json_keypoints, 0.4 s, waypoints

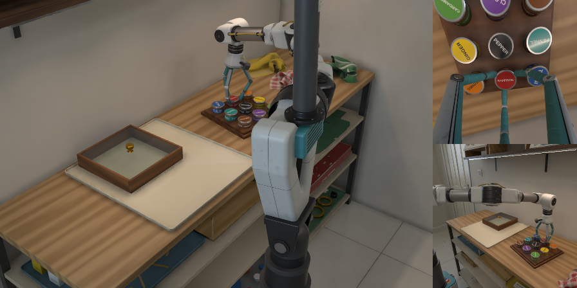R 520 -727 51, 2 3 -100, 86 52 3, 46, tips 0 -27 198, 26 15 199, -27 14 199. Base. Camera -306 1002 1047, 39 -75 -54, -89 -46 0
{"arm": {"points": [517.8, -730.2, 171.0, 491.4, -744.0, 50.1, 548.0, -709.8, 52.0], "thumb": [0.0, -27.4, 198.0], "index": [26.3, 15.4, 199.2], "middle": [-26.9, 14.3, 199.2]}, "base": [0.0, 0.0, 0.000]}

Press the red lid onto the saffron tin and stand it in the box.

{"arm": {"points": [518.0, -729.4, 174.0, 491.5, -743.3, 53.1, 548.3, -708.9, 55.0], "thumb": [0.0, -28.7, 198.0], "index": [27.2, 16.3, 199.3], "middle": [-28.0, 15.0, 199.3]}, "base": [0.1, 0.1, 0.000]}
